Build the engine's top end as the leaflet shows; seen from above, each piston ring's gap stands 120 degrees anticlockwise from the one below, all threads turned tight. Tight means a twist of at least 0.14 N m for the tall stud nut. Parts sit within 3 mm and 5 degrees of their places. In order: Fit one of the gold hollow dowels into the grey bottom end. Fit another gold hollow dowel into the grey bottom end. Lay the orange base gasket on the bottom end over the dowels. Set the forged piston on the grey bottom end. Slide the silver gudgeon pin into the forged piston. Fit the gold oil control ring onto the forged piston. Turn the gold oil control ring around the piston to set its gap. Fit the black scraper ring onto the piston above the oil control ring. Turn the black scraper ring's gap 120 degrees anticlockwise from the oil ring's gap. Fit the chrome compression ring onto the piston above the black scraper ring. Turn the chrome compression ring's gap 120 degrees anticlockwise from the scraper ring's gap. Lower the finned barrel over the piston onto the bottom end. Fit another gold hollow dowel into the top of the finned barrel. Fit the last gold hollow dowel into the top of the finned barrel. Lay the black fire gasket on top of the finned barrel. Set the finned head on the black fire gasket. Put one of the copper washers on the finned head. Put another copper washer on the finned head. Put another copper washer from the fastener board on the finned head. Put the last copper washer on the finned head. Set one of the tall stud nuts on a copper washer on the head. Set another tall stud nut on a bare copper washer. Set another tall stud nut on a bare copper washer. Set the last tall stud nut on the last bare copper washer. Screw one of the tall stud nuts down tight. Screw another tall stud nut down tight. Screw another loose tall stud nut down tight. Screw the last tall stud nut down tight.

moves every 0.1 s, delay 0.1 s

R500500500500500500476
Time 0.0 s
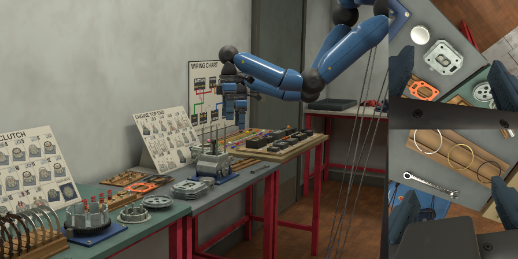C509 R551591828500600500493500600094e627547808 L529563712500600500507500400094e605528701

R505497502500501502500
R511492504501502504500
R519486507502503507500 L501499500
R526478509504504510500
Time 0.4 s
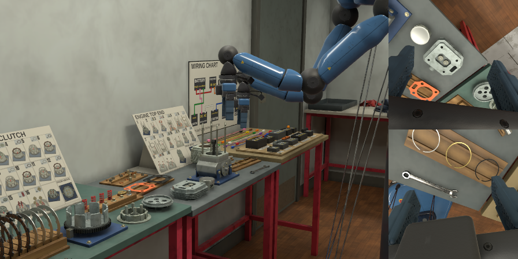C509 R554589830495600501495499600091e630548808 L529563712500600500507500400094e605527701

R531472510505505513500
R532467510505506515500
R533465508506507516500
R533465507507507516500
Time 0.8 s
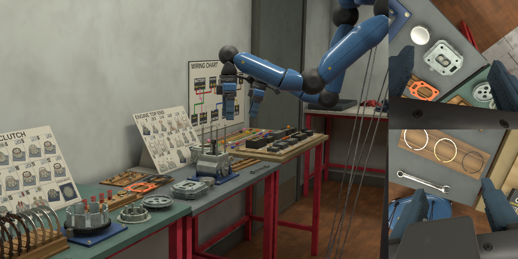C509 R567576834475596509504492600070e647553804 L529563712500600500507500400094e605528701

R532469508506507514500
R531475507506506512500
R526482506505504509500
R519489505503503506500
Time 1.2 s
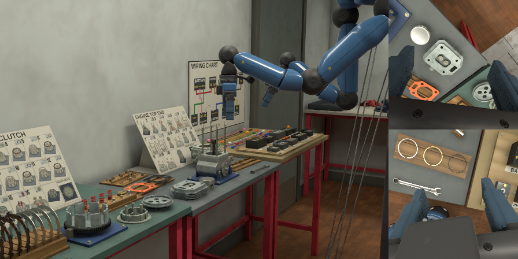C509 R582563837457588521516485597070e666554797 L529563712500600500507500400094e605528701

R511495503502502503500
R504499501
hold
hold
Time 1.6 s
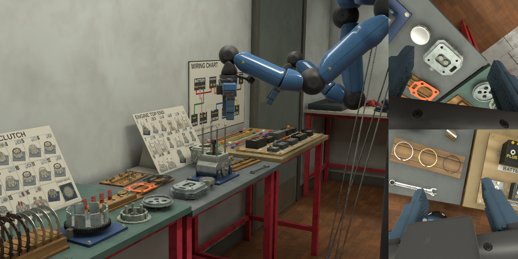C509 R586561838454585524519483597070e673553793 L529563712500600500507500400094e605528701

hold
B501501498
B504503493
B508506486
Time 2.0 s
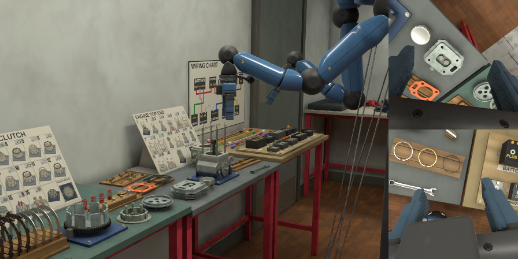C509 R586561839454586524519483597070e673553793 L529563712500600500506500400094e604528701

B513508478
R498500499 B517511471
B521513465
B524516459
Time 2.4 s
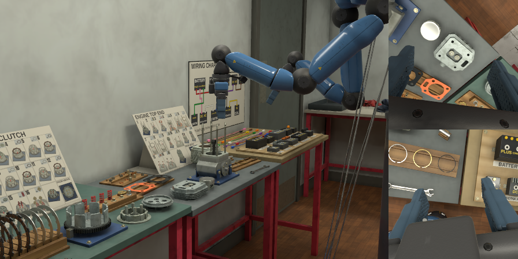C509 R587561842456586528527483595070e671553790 L521563720500600500499500400094e597528702

B527517454
B529519450
B532520445
B534521441
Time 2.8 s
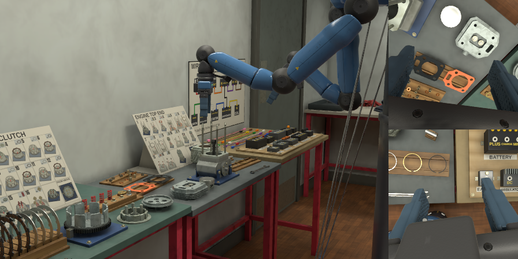C509 R590561846461586534540483590070e665553784 L506563735500600500484500401094e580528707

B536522439
B537523438
B538523437
B538523436
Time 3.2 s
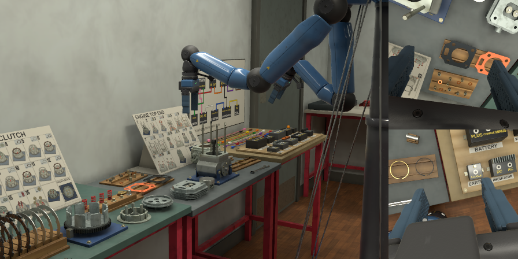C509 R594561852468586541557483581070e657553776 L491563759500600500466500406094e559528717

B537523437
B536522439
B535521441
B533520444
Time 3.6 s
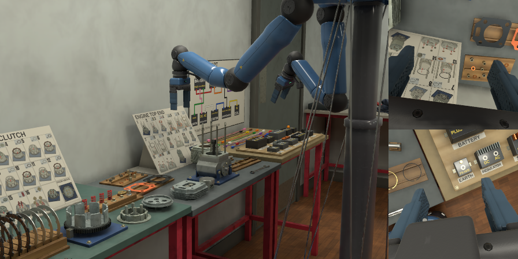C509 R600561857476586546571483568070e647553770 L481563786500600500448500415094e539528732

B530519448
B527518452
B525516457
B521514463
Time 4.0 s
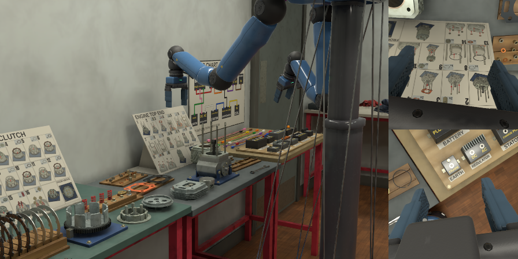C509 R606561860484586549581483556070e637553767 L476563809500600500435500424094e525528746

B517511470
B514509476
B510507483
B505504490
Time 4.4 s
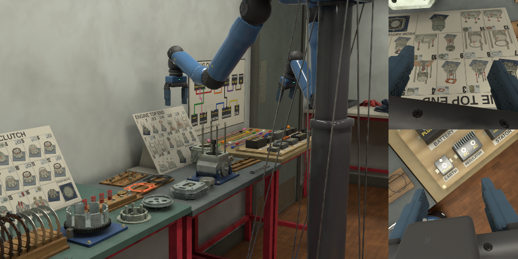C509 R609561861488586550586483548070e632553766 L476563822500600500429500430094e517528757

hold
hold
hold
hold
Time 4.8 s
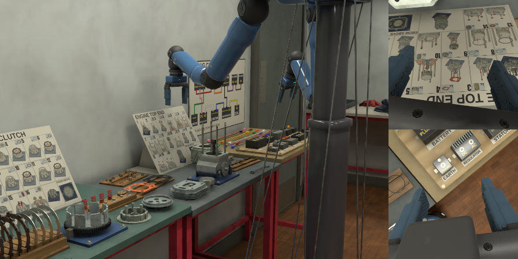C509 R610561861489586551586483548070e631553765 L476563823500600500428500431094e516528758

hold
hold
L498502496500505503460
L497504490500511507460
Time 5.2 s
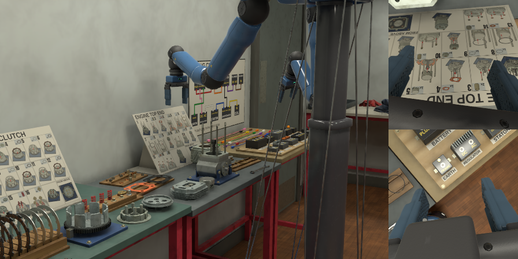C509 R610561861489586551586483548070e631553765 L476563823500600500428500431094e517528758

L495507482500517510460
L491511474498522513500
L486516467495526515460
L482520463493528515460
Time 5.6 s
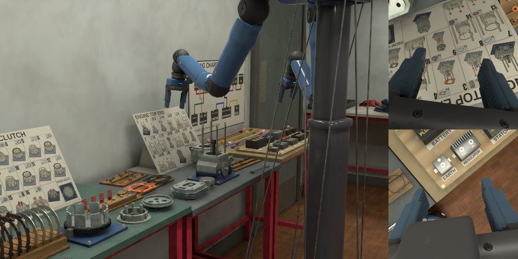C509 R610561861489586551586483548070e631553765 L473567814482598501412484455060e521535751

L479523460491528515467
L478525459489528514500
L478526460487527513500
L478527462486527513500
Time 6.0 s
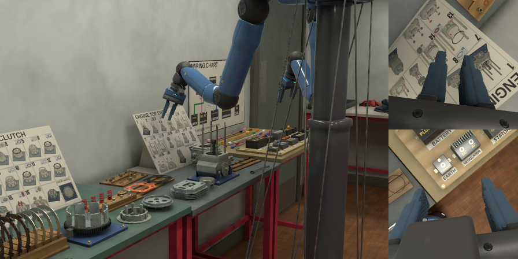C509 R609561861489586551586483548070e631553765 L463578796461592499408461500020e529546736

L478528463485527512500
L478529465483527512500
L478530468482527511500
L479531471482527510500
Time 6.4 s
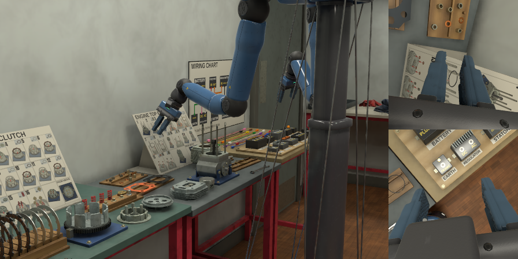C509 R610561861489586551586483548070e631553765 L454591780444583497426452546020e536551722

L479532474481526510500
L480533476481526509500
L481533480480526508500
L482533484480525508500
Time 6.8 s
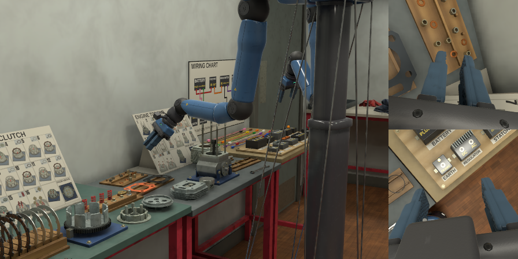C509 R610561861489586551586483548070e631553765 L445605768433574499458464583020e541553714

L484532488481524508500
L486530491482522507500
L489525495485518505500
L491519498488514504500
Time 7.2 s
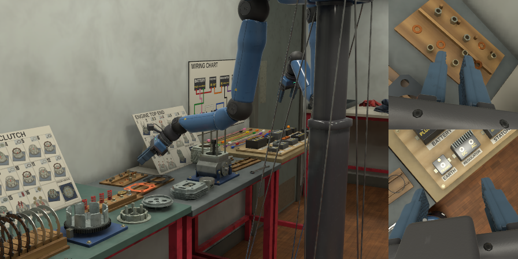C509 R610561861489586551586483548070e631553765 L438619763425567504494488599020e540553712

L494514499491510503500
L497510499494507501500
L498505500498504500500
hold
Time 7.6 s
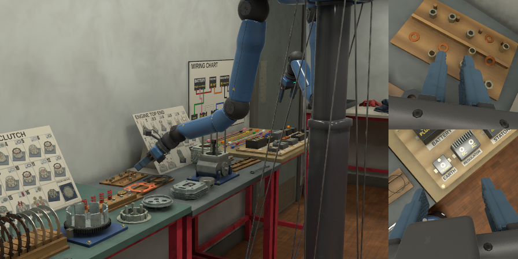C509 R610561861489586551586483548070e631553765 L435624762424565506508500600020e537553714

L500499500500500500500
hold
L500500500501499500500
L500500500505494498500
L500500498509488496500
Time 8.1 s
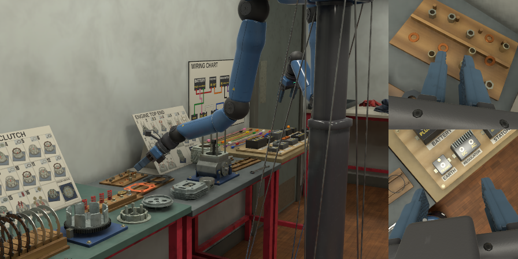C509 R610561861489586551586483548070e631553765 L435624762424565507508500600020e537553714

L500499497514481494500
L500499496518476492500
L499498495520473491500
L499498494520472491500
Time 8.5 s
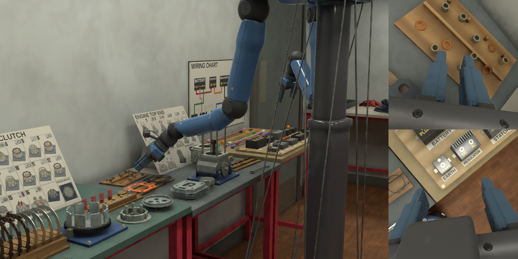C509 R610561861489586551586483548070e631553765 L435624761429570501481480596020e535552715

L499497493519472492500
L499497492519471492500
L498496492519471492500
L498495492518471492500
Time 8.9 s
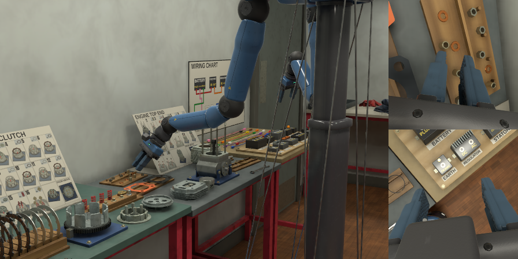C509 R610561861489586551586483548070e631553765 L435623758440580495439459568020e532551717

L498495491517471492500
L497494491517470492500
L497494490517470492500
L497494490516470492500
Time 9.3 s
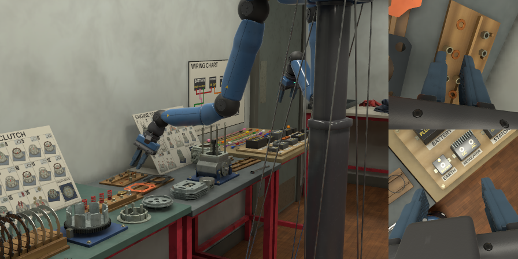C509 R610561861489586551586483548070e631553765 L434621755453588493413455521020e528550718

L497493490516469492500
L497492490516469492500
L497492489515470491500
L496491489514469491500
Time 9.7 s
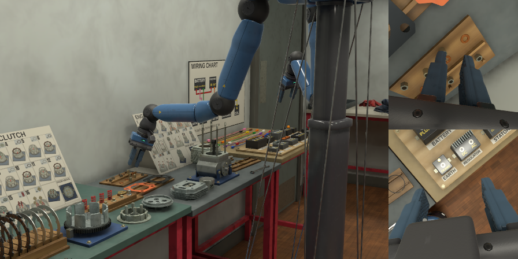C509 R610561861489586551586483548070e631553765 L433618750466594497411467468020e523549717

L496491489514469491500
L496492489514469490500
L495491489513469489500
L496491489513469489500
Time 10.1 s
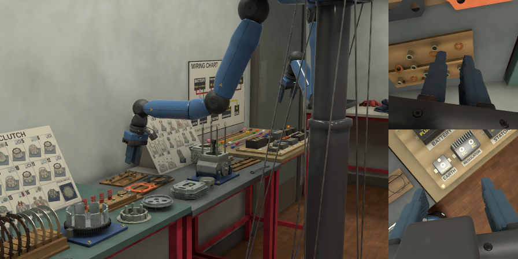C509 R610561861489586551586483548070e631553765 L431614745479598506435491425020e518547715

L496491490513469489500
L496491490512470488500
L495490490512470487500
L496490491512470486500
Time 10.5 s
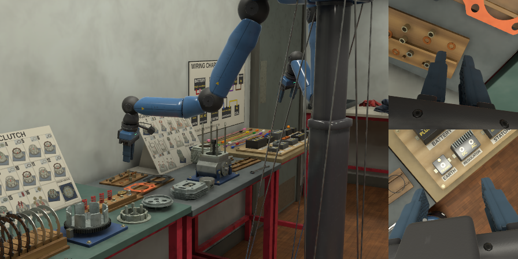C509 R610561861489586551586483548070e631553765 L429610740491598518478516404020e512545712

L496490491512470486500
L495491491512470485500
L495491491511471484500
L496490492511471483500
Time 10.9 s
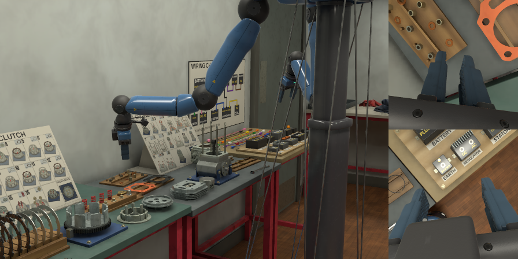C509 R610561861489586551586483548070e631553765 L427606736500594535528534410020e506543708

L497491493512472482500
L496491494512472482500
L496492495511473481500
L497492495512474480500
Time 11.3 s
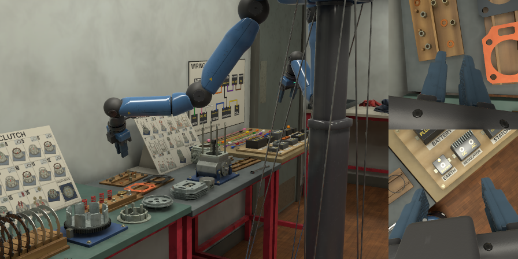C509 R610561861489586551586483548070e631553765 L425602733505585553572534439020e501540703

L497493496511476480500
L497494498510480481500
L499496499509484485500
L499497499507487488500
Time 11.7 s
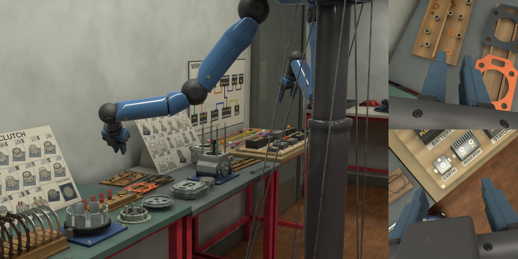C509 R610561861489586551586483548070e631553765 L424599732507572569596515475020e497536699

L500498500505490490500
L500498500504494493500
L500499500502497497500
hold
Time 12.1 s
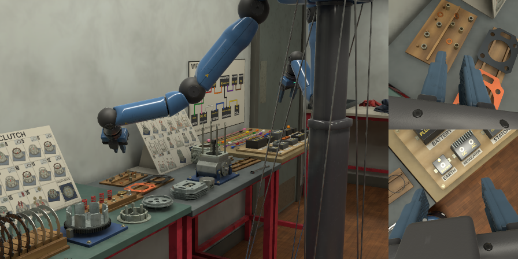C509 R610561861489586551586483548070e631553765 L424598731506565576600501491020e495535696

L500500500500500500500
hold
hold
B500500499
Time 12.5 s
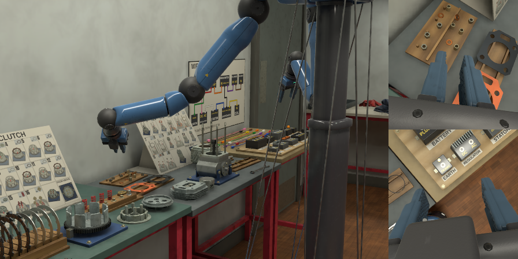C509 R610561861489586551586483548070e631553765 L423598731506564576600501492020e495535696

B500503490
B501507475
B503512458
B505516446
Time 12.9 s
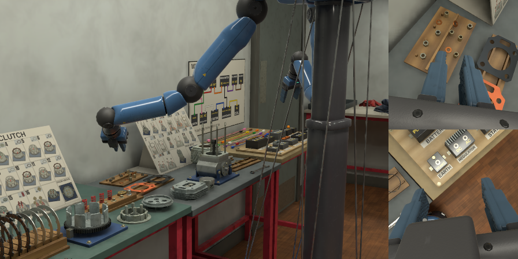C509 R615561860492586551589483543070e631553764 L423598740510564576599501486020e493535699

B505519439
B505518438
B504516443
B504513454
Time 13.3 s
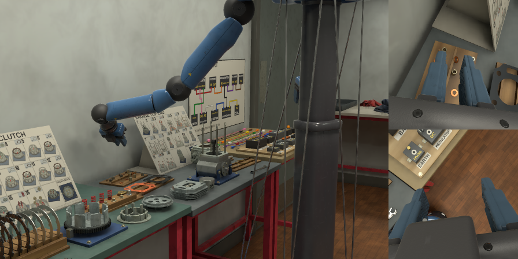C509 R630561852500586552594483528070e630553754 L420598766522564573595500470020e483535716

B502509469
B501503487
hold
hold
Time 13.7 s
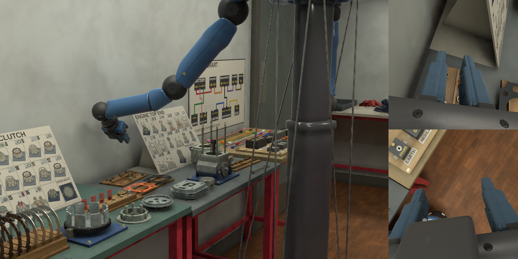C509 R638561847505586552597483518070e629553749 L421598782530565570592500461020e478535726

hold
hold
hold
hold
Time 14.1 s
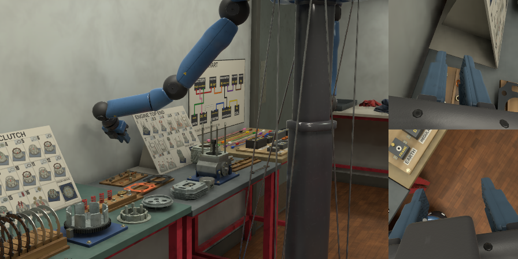C509 R639561847505586552597483519070e629553750 L421598781529565571592501461020e479535726

R500503500e500504500 L500503500e500504500
R501510500e500511500 L500510500e500510500
R501518500e500517500 L501517500e500517500
R500523500e500519497 L500523500e499519500
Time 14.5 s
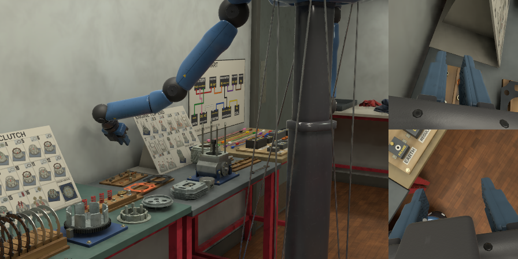C509 R639564847505586552597483518070e629555750 L421601781529565571592501461020e479537726

R499524500e500520497 L500525500e498518500
R499523500e500520498 L499523500e498519500
R500520500e500520500 L500520500e500521500
R501519500e500520500 L500519500e501521500
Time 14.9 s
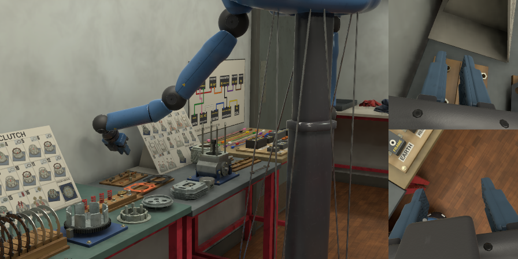C509 R638575847505586551597483519070e629564748 L421612782529564571592501461020e478545726

R501519500e500520500 L501519500e500520500
R500519500e500520500 L500519500e500520500
R500519500e500520501 L500519500e500520500
R500515500e500520503 L500516500e502522499
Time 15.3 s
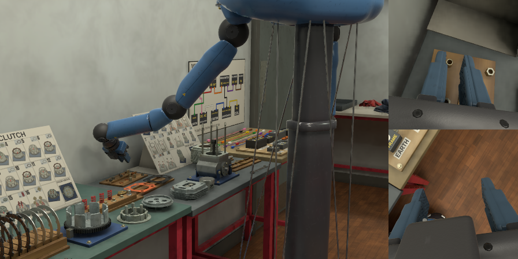C509 R639584847505586552597483518070e629573748 L421621782529564571592501461020e478554726

R500508500e500516504 L500509500e503518499
hold
hold
hold
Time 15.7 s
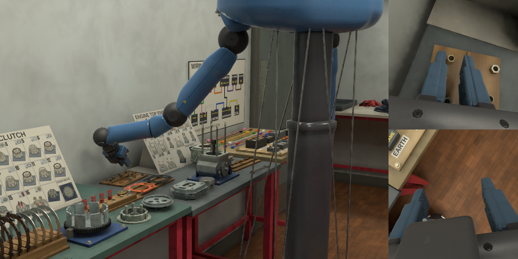C509 R639587848505585552597483518070e629580750 L421624782529565571592501461020e479561726

hold
hold
L499500497
L498500495500499499500
L498500496
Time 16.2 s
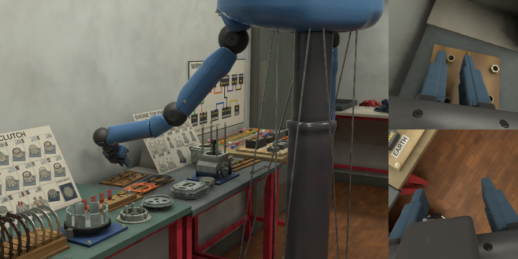C509 R639587847505586552597483518070e629579750 L421624781529564571592501461020e479561726

hold
hold
hold
L503505508
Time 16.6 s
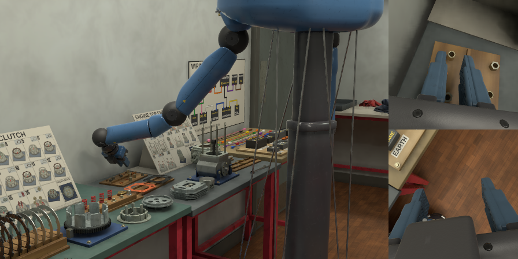C509 R639587847505586552597483518070e629579750 L421624780529564571593500462020e478561725

L507510516
L507512517
L506512515
L503512509
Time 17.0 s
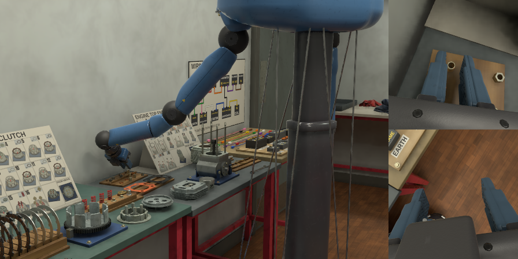C509 R639587847505586552597483518070e629579750 L423629786529564571592500462020e478560728

L501511504
R500500499 L500507501
hold
L502503499499500500480
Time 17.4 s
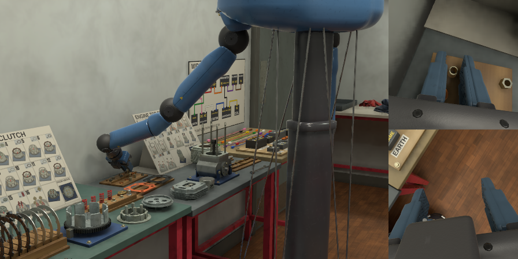C509 R639587847505586552597483518070e629579750 L423632788529564571592500462020e475558730

hold
hold
hold
hold
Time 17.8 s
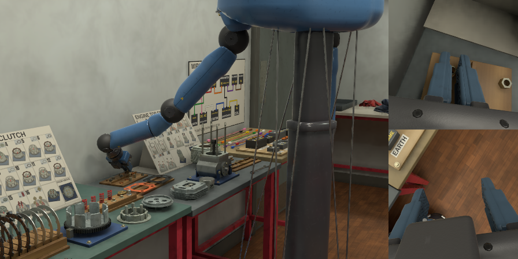C509 R639587847505586552597483518070e629579750 L423632788529564571592500462011e476558730

hold
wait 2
L501493499499501500500
L501482497499502501500
L499473492499508506500
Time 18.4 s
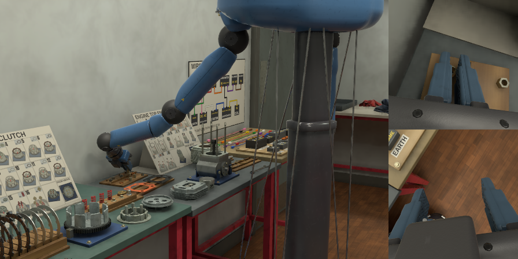C509 R639587847505586551597483518070e629579750 L424629788529565570592500461011e477559729

L499467485499514511500
L498460481498520515500
L498456479497525518500
L497455481497527520500
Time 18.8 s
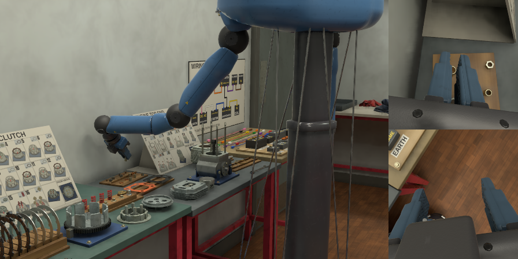C509 R639587847505586552597483518070e629579750 L423614781532573561578516440011e482563728

L497457485498526521500
L496460490499521525500
L495464494501516529500
L496466497501516531500
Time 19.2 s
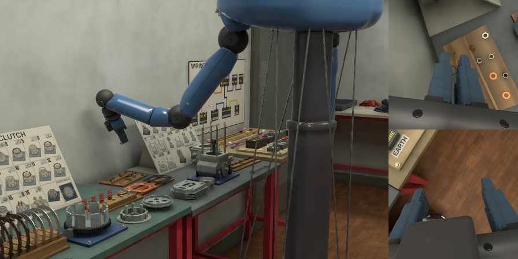C509 R638587847505586551597483518070e629579750 L421595775521585548544536418011e483564728

L496466499499517530500
L496467502497519528500
L496469505496521527500
L497470507494521527500
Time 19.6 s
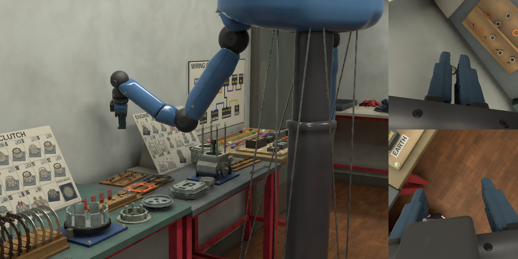C509 R639587847505586552597483518070e629579750 L419580775494590544500544410011e489567729

L499471509493521526500
L500472511491522524500
L500474512488523523500
L501475514486523522500
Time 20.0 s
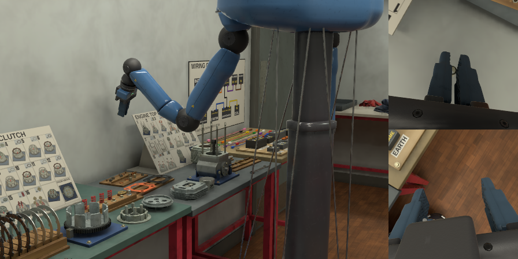C509 R639587847505586552597483518070e629579750 L419567779473588538456524414011e491568733

L502477516485523521500
L502478518484523520500
L503479520483523519500
L505481522481523517500
